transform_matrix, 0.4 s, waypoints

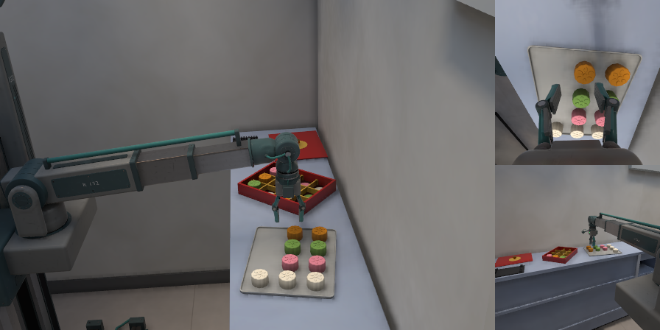R 783 -15 84, 0 0 -100, 100 -8 0, 58. Base. Camera 671 -1398 938, 0 90 -44, 100 -3 -6
matrix: 0.077 0.997 0.000 0.783 0.997 -0.077 0.004 -0.015 0.004 0.000 -1.000 0.084; gripper: 0.058
base: 0.000 0.000 0.000

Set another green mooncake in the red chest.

matrix: 0.103 0.995 0.000 0.784 0.995 -0.103 0.004 -0.084 0.004 0.000 -1.000 0.071
